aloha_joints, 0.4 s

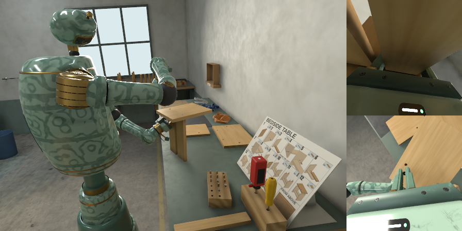R joints 79 -5 -69 84 95 -108 -117, 451 150 1179, 25 33 -91, 79 -61 0, 8. L joints 21 22 -63 86 -72 -88 142, 494 149 1069, 87 13 48, -15 99 0, 76. Torso joints 462. Base. Camera 116 -896 1443, 31 89 -32, 93 -35 -7
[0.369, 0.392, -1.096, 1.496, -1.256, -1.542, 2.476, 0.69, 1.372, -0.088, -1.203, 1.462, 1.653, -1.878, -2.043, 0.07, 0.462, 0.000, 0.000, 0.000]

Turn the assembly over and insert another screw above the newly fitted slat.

[0.368, 0.388, -1.094, 1.493, -1.260, -1.547, 2.487, 0.60, 1.343, -0.144, -1.197, 1.333, 1.578, -1.807, -2.150, 0.00, 0.462, 0.000, 0.000, 0.000]
